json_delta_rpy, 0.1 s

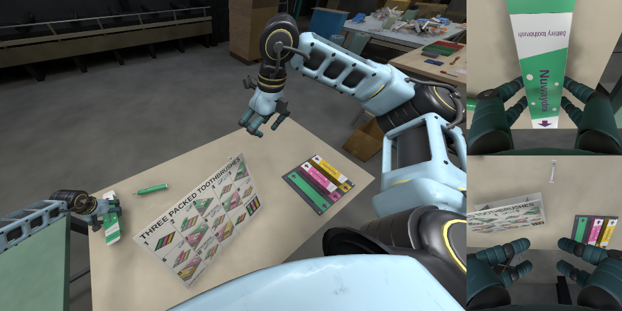R 418 -221 1261, -1 0 -100, 27 -96 0, 34, tips 19 -25 109, 19 25 110, -19 25 109, -19 -25 109. L 531 397 879, 17 4 -98, -21 98 0, 46, tips 19 30 130, 19 -32 131, -19 -31 131, -19 31 131. Base. Head -20 50. Camera 127 -26 1566, 60 -22 -77, -34 -94 0

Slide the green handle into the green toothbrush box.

{"left": {"position": {"x": -1.8, "y": -5.5, "z": 15.9}, "rotation": {"roll": -0.2, "pitch": 0.1, "yaw": -2.1}, "grip": 0.28}}
